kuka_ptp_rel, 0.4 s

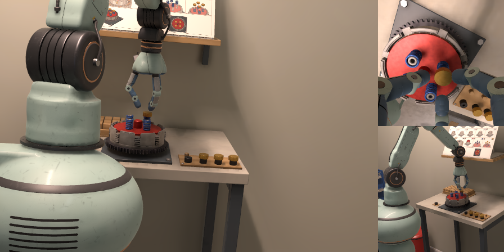R joints 24 20 115 3 41 69, 394 -175 138, 0 0 -100, -8 -100 0, 32, tips 0 -24 146, 21 11 146, -20 13 146. Torso joints 311. Base. Camera -1035 -135 431, 97 -11 -24, -9 -99 9

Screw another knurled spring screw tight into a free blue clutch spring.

PTP_REL {A1 0.56, A2 -0.14, A3 0.05, A4 0.06, A5 0.11, A6 -3.31}
GRIP(35.5)
SET_thumb({thumb_x 0.0, thumb_y -1.0, thumb_z 0.5})
SET_index({index_x 0.8, index_y 0.6, index_z 1.0})
SET_middle({middle_x -1.5, middle_y -0.5, middle_z 0.2})
